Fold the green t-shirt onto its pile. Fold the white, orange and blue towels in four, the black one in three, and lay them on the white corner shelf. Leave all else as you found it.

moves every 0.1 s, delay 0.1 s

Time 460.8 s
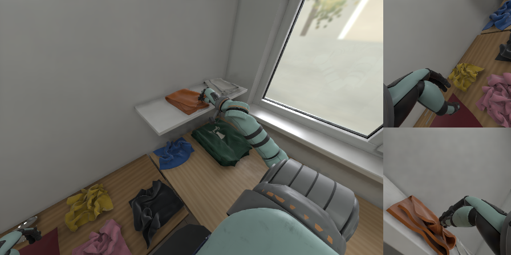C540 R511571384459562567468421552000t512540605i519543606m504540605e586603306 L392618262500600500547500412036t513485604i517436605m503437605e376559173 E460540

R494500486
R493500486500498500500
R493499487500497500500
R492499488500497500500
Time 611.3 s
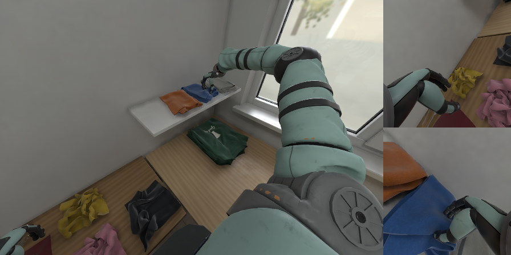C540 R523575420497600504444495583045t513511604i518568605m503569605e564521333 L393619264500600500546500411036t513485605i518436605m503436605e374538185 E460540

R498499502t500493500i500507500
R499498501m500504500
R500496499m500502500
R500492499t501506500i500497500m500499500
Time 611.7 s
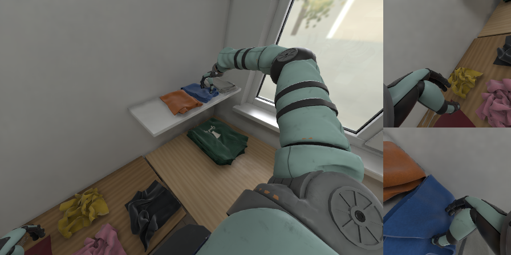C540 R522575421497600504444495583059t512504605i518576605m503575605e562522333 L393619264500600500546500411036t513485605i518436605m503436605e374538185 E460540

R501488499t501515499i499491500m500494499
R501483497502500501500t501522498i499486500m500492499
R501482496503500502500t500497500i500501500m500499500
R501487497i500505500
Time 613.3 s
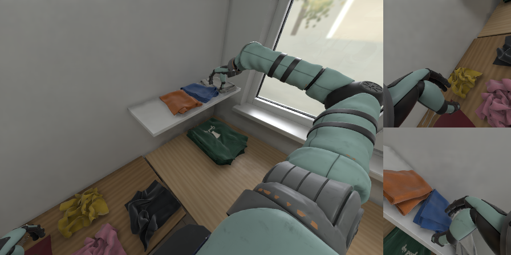C540 R529561395486597518442477578053t513507604i517573605m503572605e597536319 L393619264500600500546500411036t513485605i518436605m503436605e373538185 E460540

R509512456497498498500
R506517456496498498500
R504522459496498498500
R502529465496498497500
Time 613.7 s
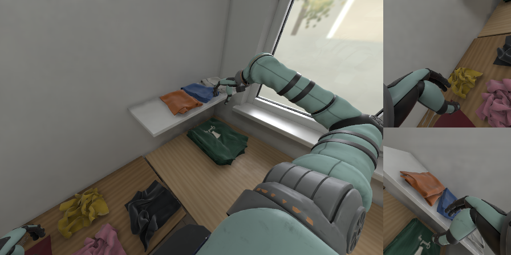C540 R533568376488598516440480578053t513507604i517573605m503572605e606554310 L393619264500600500546500411036t513485605i518436605m503436605e374538185 E460540

R500532472
R500520484498499499500
R500506495498499499500
hold
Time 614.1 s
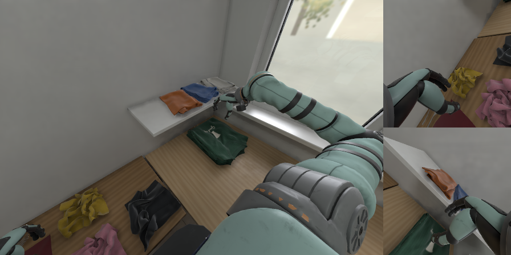C540 R532578367490599513439484577053t513507604i517573605m503572605e609561304 L393619264500600500546500411036t513485605i518436605m503436605e373538185 E460540

hold
R501506496t500504500i500498500m500497500
R501515493t500509500i500492500m500492500 L502499499
R501522491499500499500t500513500i500489500m500488500 L503499499
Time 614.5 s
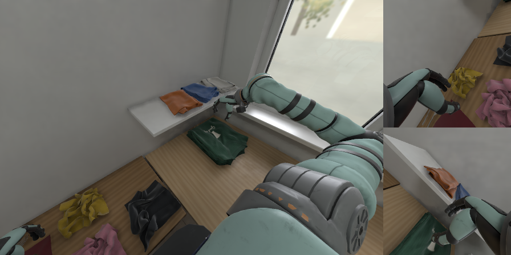C540 R533581366490599512438485577050t513508605i517571606m503571605e610561304 L393619264500600500546500411036t513485605i518436605m503436605e374538185 E460540

R500529489498499499500i500489500m500489500 L503499500
R497536487498499499500t500504500i500498500m500499500 L504500501
R493539485499499498500t500499500i500498500m500499500e499522492 L504501501500501500500
R489540484499498498500t500500499i500498500m500499500e497521495 L504501502
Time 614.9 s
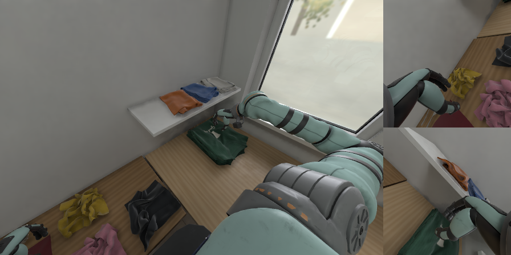C540 R532596361492599509437488577030t513519605i517562606m503562605e610568300 L394619265500600500546500411036t513485605i518436605m503436605e373539187 E460540

R485538483498498499500t500508498i500492498m500495499e495518499 L505501503501500500500
R479534482498498499500t500502500i501498500m500498500e492519504 L505502504
R474532482499498499500t500503500i500497500m500499500e488522508 L505503505
R470528482499497500500t500509498i500494499m500497499e484524510 L506503506
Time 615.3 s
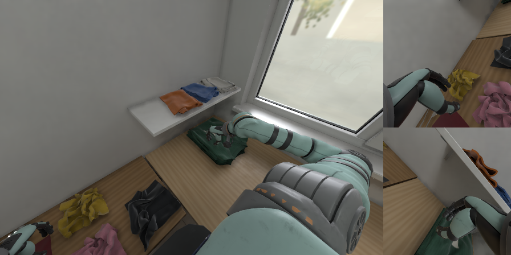C540 R524613354494600507435491575023t513522604i518557605m503558605e608577300 L397621266500600501545501411036t513485605i518436605m503436605e373540189 E460540

R468525482499497500500t500498500i500501500m500500501e481527511 L505504507500499500500
R466523481499497499500t500496501m500501501e477530511 L505504507
R465522481 L506504506
R464520482499498500500 L506504507
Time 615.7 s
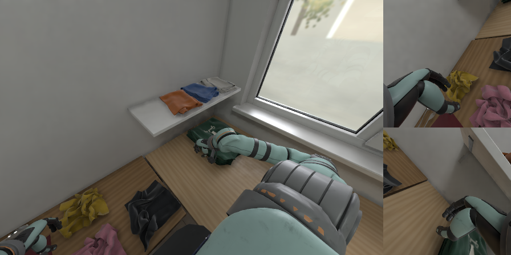C540 R509625346495600506432492573024t513522604i518557605m503558606e599589304 L399623270500600501546501411036t513485605i518436605m503436605e372543194 E460540

R463519481499497500500 L507505507
R462518482499496500500 L507505508500499500500
R461516484499495500500 L507505509
R460514485499495499500 L508506509
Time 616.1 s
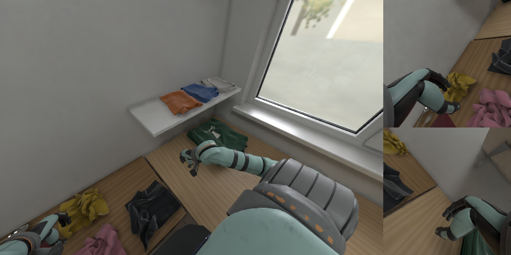C540 R492635339496600504428494569026t513520604i518558605m503559606e585604307 L402626274500600500547500412036t513485605i518436605m503436605e372546200 E460540

R459513486499495499500 L509507509
R459513486499495500500 L509507510501499500500
R459514487499496500500 L509506511
R460515487499496500500 L509507510500499500500
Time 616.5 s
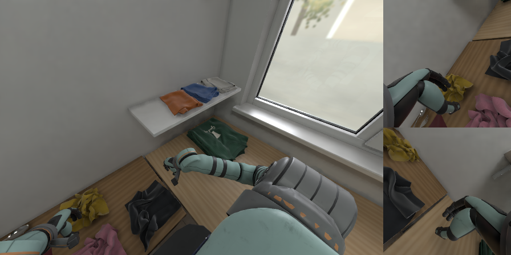C540 R473642333497600502423496564026t513520604i518558605m503559606e567613309 L406630278500600501548501412036t513485605i518436605m503436605e373551207 E460540

R462516488499495500500 L509508509
R466517489500495499500 L507507509500499500500e504506517
R472516491500496500500 L506505508
R479513493499497500500 L505504506500499500500
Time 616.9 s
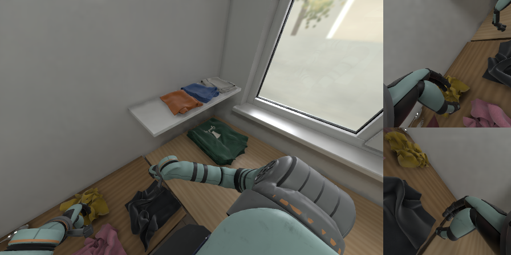C540 R457650328499600502419498558026t513520604i518558605m503559606e551618309 L409633283500600500549500413036t513485605i518436605m503436605e374554214 E460540

R485508495499498500500 L505503504
R493504497
hold
hold
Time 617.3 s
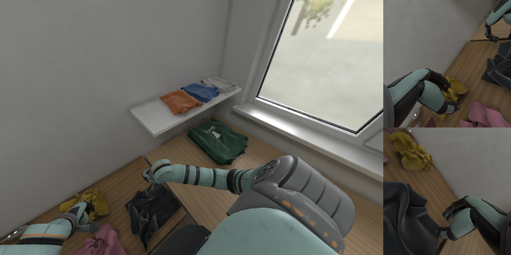C540 R451653326499600500417499556026t513520604i518558605m503559606e545619309 L410635284500600500550500413036t513485605i518436605m503436605e375556217 E460540

R501498500
hold
hold
R501499500 L500499500
L499499500
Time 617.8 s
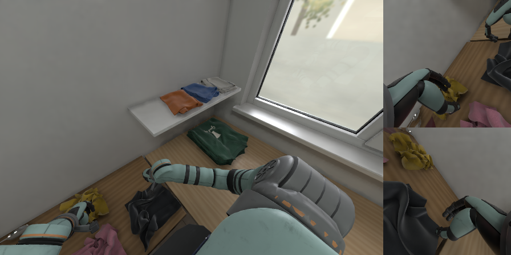C540 R451653326499600500417499556026t513520604i518558605m503559606e545619309 L410635284500600500550500413036t513485605i518436605m503436605e375556217 E460540

R501499500
L501498499
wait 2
R500501500
R499504500
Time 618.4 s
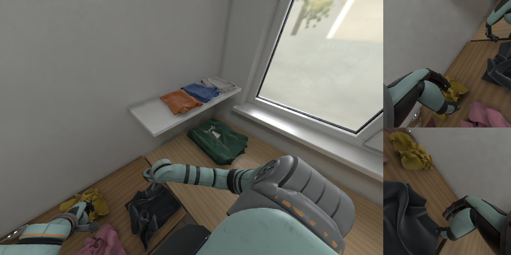C540 R451653326499600500417499556026t513520604i518558605m503559606e545619309 L410635285500600500550500413036t513485605i518436605m503436605e375556217 E460540

R499507500
R498510500500499499500
R498511501
R498510501
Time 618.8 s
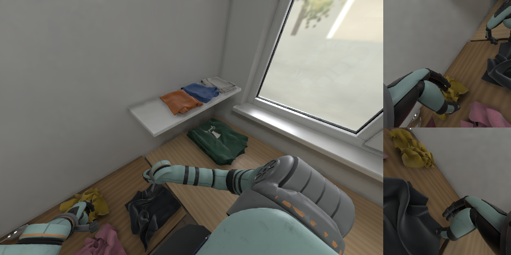C540 R450657327499600500417499556026t513520604i518558605m503559606e544619309 L410635285500600500550500413036t513485605i518436605m503436605e375556217 E460540

R499507500
R499505500
hold
hold
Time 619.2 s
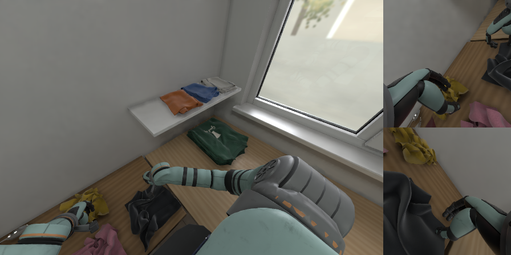C540 R449661327500600500417500556026t513520604i518558605m503559606e543619309 L410635285500600500550500413036t513485605i518436605m503436605e375556217 E460540

hold
R501503500
R501507499
R501509499
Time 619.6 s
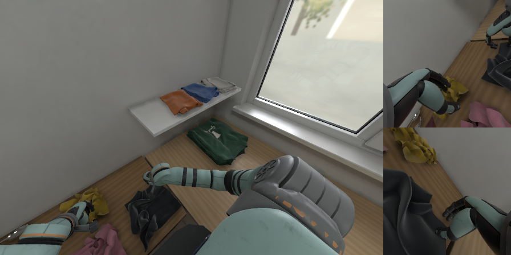C540 R449663327500600500417500556026t513520604i518558605m503559606e543619309 L410635285500600500550500413036t513485605i518436605m503436605e375556217 E460540

R501508499
R501504499
hold
R501500499499500500500
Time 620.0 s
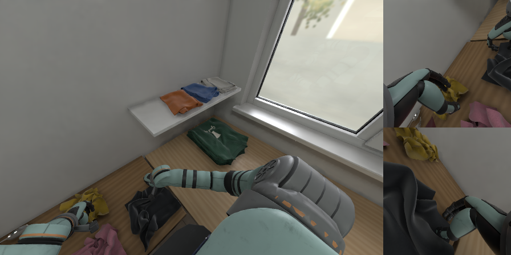C540 R449666327500600500417500556025t513520604i518558605m503559606e543619308 L410635285500600500550500413036t513485605i518436605m503436605e375556217 E460540

hold
Rt500499500
Rt500503500i500498500m500496499
R500499500t500505500i500496500m500494499
Ri500495500
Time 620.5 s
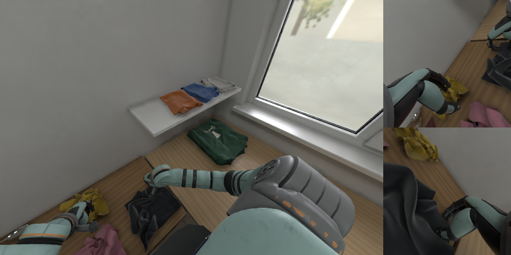C540 R449666327500600499417500556025t513521604i518558605m503558605e543619308 L410635285500600500550500413036t513485605i518436605m503436605e375556217 E460540

R500500500t500504500i500495500m500495500
Rt500504500i500495500m500496500
Rt500504500i500495500m500496500
Rt500505500i500495500m500495500
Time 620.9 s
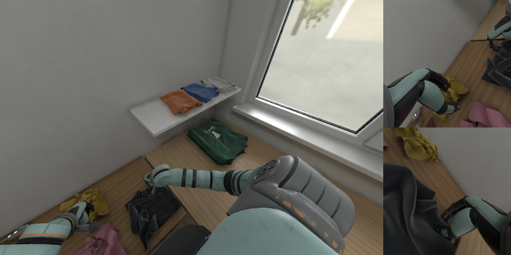C540 R449666328500600499417500556015t512524605i518552605m503552605e542619308 L410635285500600500550500413036t513485605i518436605m503436605e375556218 E460540

Rt500505500i500495500m500495500
Rt500506500i500495500m500495500
Rt500502500i500494500m500494500
Ri500494499m500493499
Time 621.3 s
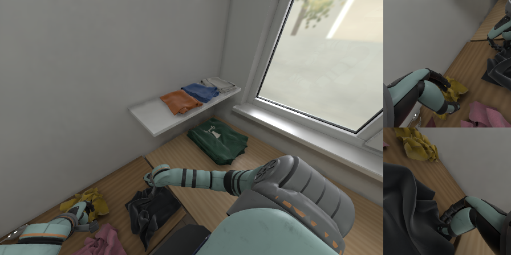C540 R449666328500600499417500556008t512527605i518546606m503548606e542619308 L410635285500600500550500413036t513485605i518436605m503436605e375556218 E460540

Rt500501499i500493498m500492498
Rm501492498
Rt501510497i499495498m501496497
Rt501517495i498492497m501496497
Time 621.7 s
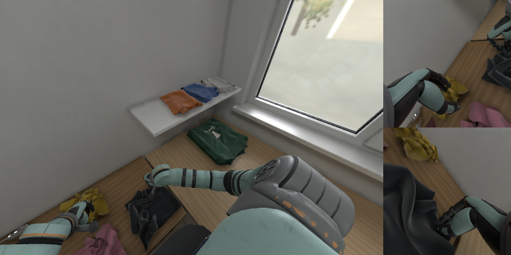C540 R449666328500600499417500556004t513526605i518542605m503543606e542619308 L410635285500600500550500413036t513485605i518436605m503436605e375556218 E460540

Rt502522493i498488495m501494496
hold
Rm500495497
R500501500
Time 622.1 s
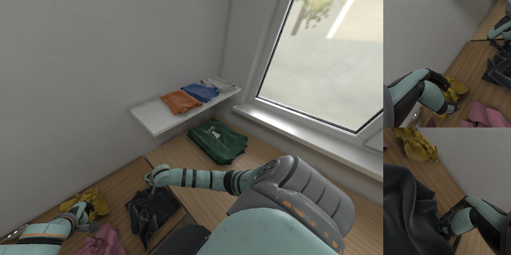C540 R449665328500600499417500556001t512529605i516542605m504542605e542619308 L410635285500600500550500413036t513485605i518436605m503436605e375556218 E460540

R500501501t503520492
Ri500487494
hold
R500501500
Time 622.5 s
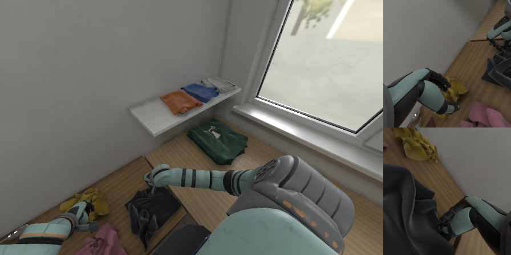C540 R448666328500600499417500556000t513529605i519542606m503541604e542619309 L410635285500600500550500413036t513485605i518436605m503436605e375556218 E460540

R500500500t502520493m501494498
R500500500i495489495
hold
Ri495488494
Rt502520492i497486494
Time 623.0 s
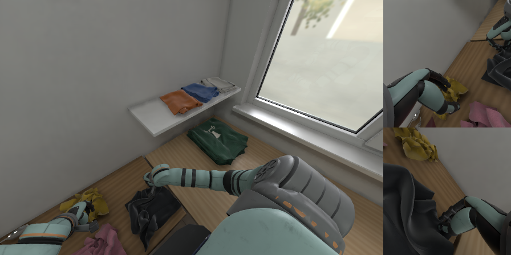C540 R448665328500600499417500556000t513530605i519542606m504541605e542619309 L410635285500600500550500413036t513485605i518436605m503436605e375556218 E460540

Ri496487494
hold
Ri498486494
hold
hold
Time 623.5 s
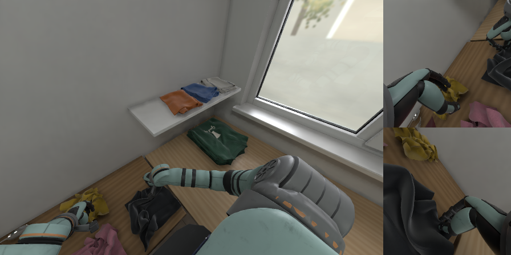C540 R448665328500600500417500556000t512530605i518542606m504541605e542619309 L410635285500600500550500413036t513485605i518436605m503436605e375556218 E460540

hold
R500497500
R501492500500501500500
R502486501
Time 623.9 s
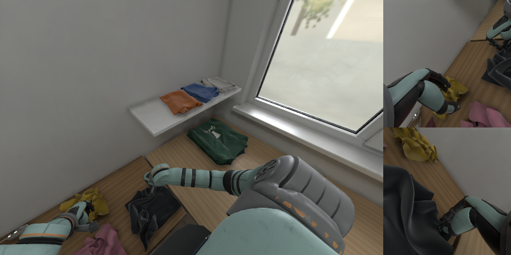C540 R448665328500600499417500556000t511530605i517542605m504541606e542619309 L410635285500600500550500413036t513485605i518436605m503436605e375556217 E460540

R503482502500502500500
R506482505501502500500
R509485508501502501500
R511488510501503501500
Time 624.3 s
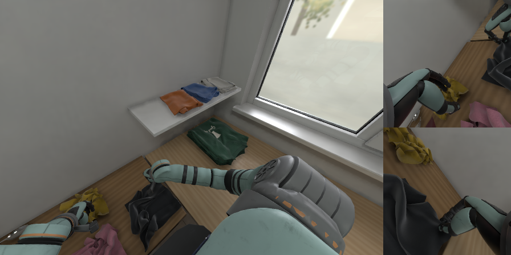C540 R450658330500600500419500558000t511529605i516542605m504541605e543619309 L410635285500600500550500413036t513485605i518436605m503436605e375556217 E460540

R511490511500503500500e508495507
R512491513500503500500
R512492513501503500500
R513494512501503500500
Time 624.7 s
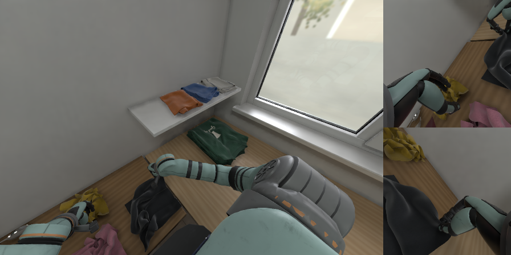C540 R455654335499600501422499562000t511529605i516542605m504541606e547617311 L410635285500600500550500413036t513485605i518436605m503436605e375556217 E460540

R513494512500503500500
R511495510500503500500
R508497506
R504498503500501500500
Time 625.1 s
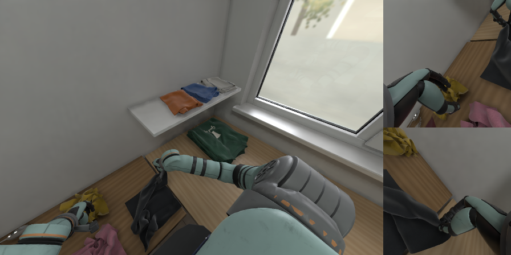C540 R460652340499600501424498565000t511529605i516542605m504541606e551616312 L410635285500600500550500413036t513485605i518436605m503436605e375556217 E460540

hold
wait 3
R501499499
hold
R501499499
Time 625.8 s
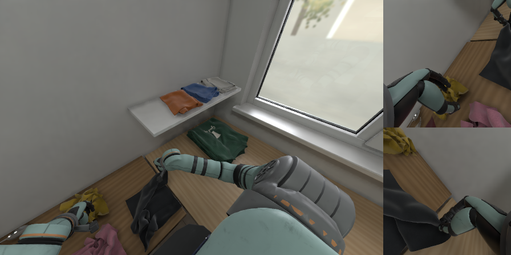C540 R460652341499600501425499566000t511529605i516542605m504541606e552616313 L410635285500600500550500413036t513485605i518436605m503436605e375556217 E460540

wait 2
L504501503t500496500i500505500m500505500
L507503508501499500500
L510505513i500501500m500501500
L513508517500499500500t500491498i500504499m500502499
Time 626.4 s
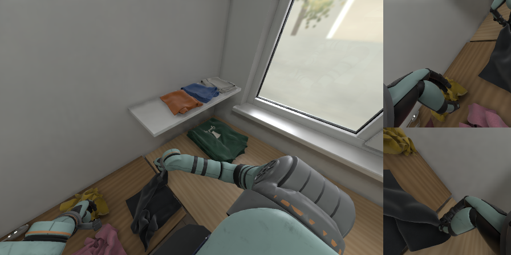C540 R461652341499600501425499566000t511529605i516542605m504541606e552616313 L411636287500600501550501413030t513482605i518440605m503439605e376558220 E460540

L515510519t500497499i500502500m500501500
L517512521500498500500t501492498i500506499m500504499
L517514522t500504501i500499501m500500501e516515527
L517514522501498501500e517514526
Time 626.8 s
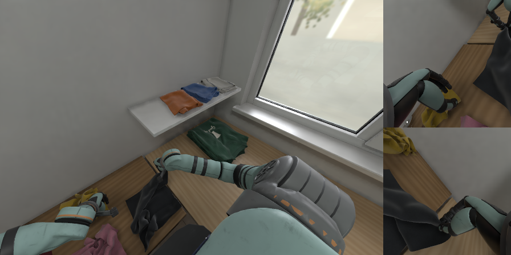C540 R460652341499600501425499566000t511529605i516542605m504541606e552616312 L418641295500600500552500415022t513476603i518443605m503441605e380564229 E460540

L516514521
L516516521501499500500i500499500
L515518520501498500500
L513519517
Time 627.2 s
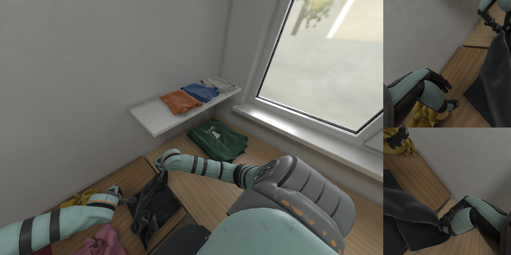C540 R460652341499600501425499566000t511529605i516542605m504541606e552616312 L425649305500600500554500416027t513480605i518441606m503441606e388571240 E460540

L509519513500499500500
L506520508
L504516505e510510505
L502512502e507506504
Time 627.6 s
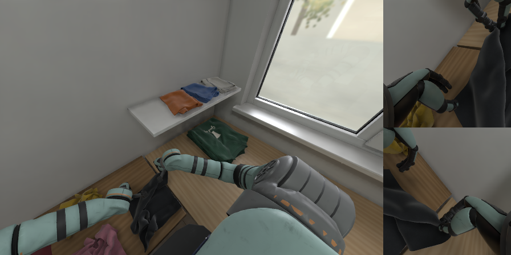C540 R460652341499600501425499566000t511529605i516542605m504541606e551616312 L429658312500600500556500417027t513481605i518441605m503441606e396579245 E460540

L500505500
L500500499
hold
hold
L499503498
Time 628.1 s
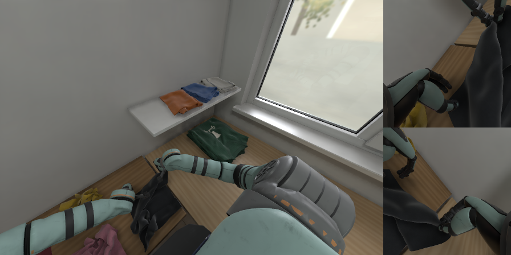C540 R460652341499600501425499566000t511529605i516542605m504541606e552616312 L430661313500600500556500417027t513481605i518441605m503441606e398580246 E460540

L499508498
L499509498
L499508498
L500504499
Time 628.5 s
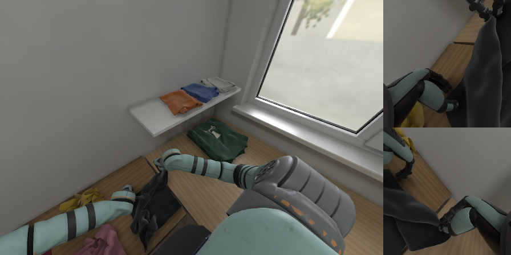C540 R460652341499600501425499566000t511529605i516542605m504541606e552616312 L429665312500600500556500417027t513481605i518441605m503441606e399582246 E460540

hold
hold
hold
Lt500495500i500506500m500506500
hold
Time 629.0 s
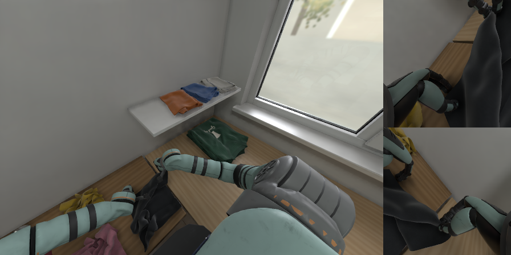C540 R460652341499600501425499566000t511529605i516542605m504541606e551616313 L429666313500600500556500417027t512480605i518441605m503441606e399583246 E460540

Lt500494500i500506500m500506500
Lt501494500i500506500m500506500
Li500506500m500506500
L499501500t501493499i500507499m500506499
